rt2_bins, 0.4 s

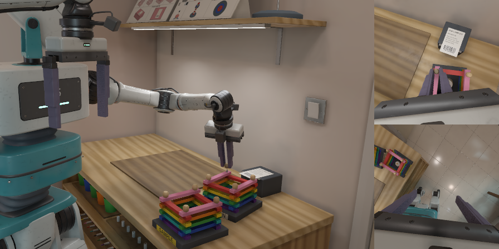R 356 -110 406, 0 0 -100, 0 -100 0, 128. L 447 511 137, -2 34 -94, 100 5 0, 17. Base. Camera 925 -667 572, -47 85 -23, 87 49 3

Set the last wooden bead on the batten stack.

0 128 128 128 128 128 128 0 128 129 116 128 128 128 255 128 128 128
